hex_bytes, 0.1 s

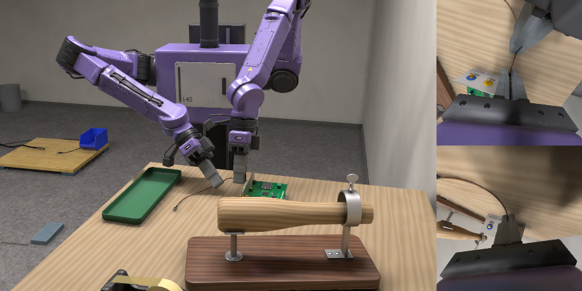R -7 482 1016, 55 65 -53, 30 44 84, 2. L 51 464 1000, -7 97 -23, 26 24 94, 8. Camera 511, 0 35 94, 100 1 0

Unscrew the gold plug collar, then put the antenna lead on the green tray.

8147FA7DD800800800F8A81E7FF7F7800800800F07
